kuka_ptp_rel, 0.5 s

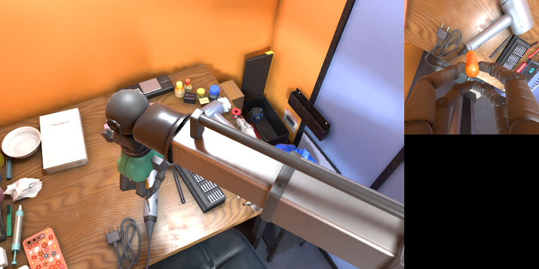R joints -34 137 137 -1 -90 91, 679 413 558, 1 -2 -100, 54 -84 2, 15, tips 18 -15 145, 18 16 145, -18 5 145, -18 -5 145. Torso joints 873. Camera 294 474 1236, 54 -27 -80, -43 -90 1

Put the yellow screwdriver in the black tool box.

PTP_REL {A1 -0.60, A2 5.7, A3 5.7, A4 1.08, A5 -0.85, A6 53.71}
GRIP(0.6)
